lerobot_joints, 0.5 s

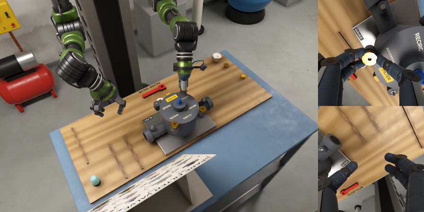R joints 13 2 110 37 -94 118, 494 -248 189, 0 0 -100, -53 -85 0, 50, tips 0 -34 146, 12 33 147, -12 33 146. L joints -17 3 102 12 -67 161, 522 64 153, 0 1 -100, 82 -57 0, 16, tips 0 16 145, 12 -17 146, -12 -16 146. Torso joints 755. Base. Camera 1060 -338 903, -54 28 -79, 52 86 -5
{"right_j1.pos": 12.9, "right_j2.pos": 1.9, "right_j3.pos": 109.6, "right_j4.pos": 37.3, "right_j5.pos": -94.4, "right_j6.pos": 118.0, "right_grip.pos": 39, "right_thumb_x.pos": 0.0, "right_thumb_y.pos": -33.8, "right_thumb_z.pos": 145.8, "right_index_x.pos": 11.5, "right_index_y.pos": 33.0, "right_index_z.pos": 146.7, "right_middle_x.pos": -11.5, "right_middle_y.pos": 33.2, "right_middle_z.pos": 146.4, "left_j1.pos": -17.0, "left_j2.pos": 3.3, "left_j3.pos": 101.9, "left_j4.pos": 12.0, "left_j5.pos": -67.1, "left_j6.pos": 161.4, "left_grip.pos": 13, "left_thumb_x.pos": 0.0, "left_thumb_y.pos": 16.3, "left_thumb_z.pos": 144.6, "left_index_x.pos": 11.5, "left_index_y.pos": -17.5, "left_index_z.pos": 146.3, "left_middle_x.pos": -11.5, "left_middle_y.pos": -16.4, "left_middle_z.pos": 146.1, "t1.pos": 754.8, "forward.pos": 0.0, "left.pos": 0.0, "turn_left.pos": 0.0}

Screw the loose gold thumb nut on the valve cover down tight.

{"right_j1.pos": 12.9, "right_j2.pos": 1.8, "right_j3.pos": 109.6, "right_j4.pos": 37.3, "right_j5.pos": -94.4, "right_j6.pos": 118.0, "right_grip.pos": 40, "right_thumb_x.pos": 0.0, "right_thumb_y.pos": -34.0, "right_thumb_z.pos": 145.8, "right_index_x.pos": 11.5, "right_index_y.pos": 32.8, "right_index_z.pos": 146.7, "right_middle_x.pos": -11.5, "right_middle_y.pos": 33.3, "right_middle_z.pos": 146.4, "left_j1.pos": -11.1, "left_j2.pos": 10.6, "left_j3.pos": 92.9, "left_j4.pos": 39.1, "left_j5.pos": -93.9, "left_j6.pos": 106.1, "left_grip.pos": 1, "left_thumb_x.pos": 0.0, "left_thumb_y.pos": -9.2, "left_thumb_z.pos": 131.6, "left_index_x.pos": 11.5, "left_index_y.pos": 4.1, "left_index_z.pos": 137.3, "left_middle_x.pos": -11.5, "left_middle_y.pos": 4.3, "left_middle_z.pos": 137.1, "t1.pos": 754.9, "forward.pos": -0.1, "left.pos": 0.1, "turn_left.pos": 0.0}
